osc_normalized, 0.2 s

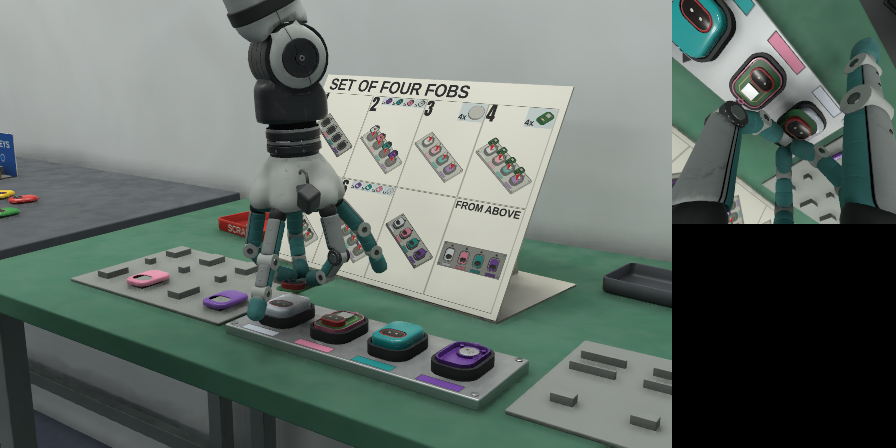R 394 -358 856, 2 -5 -100, 39 92 -3, 14, tips 0 -15 133, 98 -32 141, 9 12 133, -8 11 132, -94 -31 142. Base. Camera -388 -700 1138, 90 35 -24, 36 -93 -1

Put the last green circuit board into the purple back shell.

[-0.081, -0.295, 0.000, -0.011, -0.001, -0.012, 1.00, 0.000, 0.000, 0.000, 0.000, 0.000, 0.000, 0.000, 0.000, 0.000, 0.000, 0.000, 0.000, 0.000, 0.000, 0.000, 0.000, 0.000, 0.000]
